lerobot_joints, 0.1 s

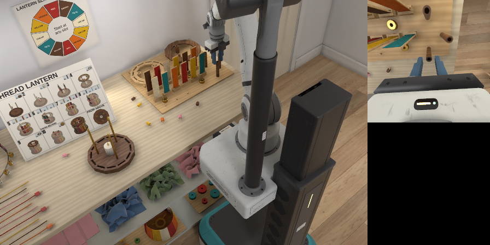R joints 21 34 105 0 41 -24, 551 -193 109, 1 0 -100, 4 -100 0, 31. Torso joints 505. Base. Camera -518 619 1092, 61 -33 -72, -56 -83 -9
{"j1.pos": 21.4, "j2.pos": 33.8, "j3.pos": 105.1, "j4.pos": -0.2, "j5.pos": 40.7, "j6.pos": -23.6, "grip.pos": 28, "t1.pos": 505.0, "forward.pos": 0.0, "left.pos": 0.0, "turn_left.pos": 0.0}

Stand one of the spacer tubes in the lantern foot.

{"j1.pos": 21.4, "j2.pos": 35.5, "j3.pos": 105.2, "j4.pos": -0.4, "j5.pos": 39.3, "j6.pos": -23.6, "grip.pos": 26, "t1.pos": 505.1, "forward.pos": 0.0, "left.pos": 0.0, "turn_left.pos": 0.0}
